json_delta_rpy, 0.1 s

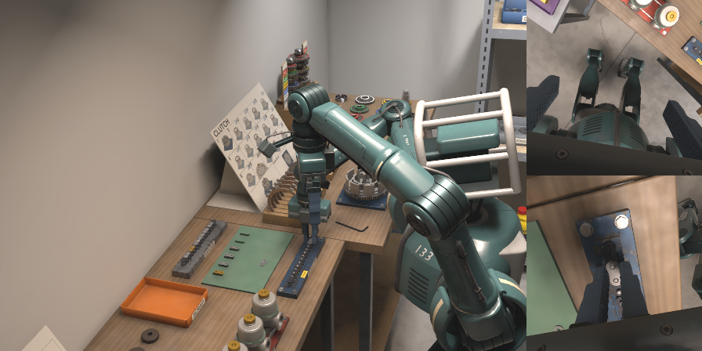R 314 -404 45, 0 0 -100, -92 38 0, 13. L 348 53 441, 0 0 -100, 0 -100 0, 110. Base. Camera 448 1205 1140, -1 -88 -48, -100 4 -6

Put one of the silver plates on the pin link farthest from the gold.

{"right": {"grip": 0.24}}
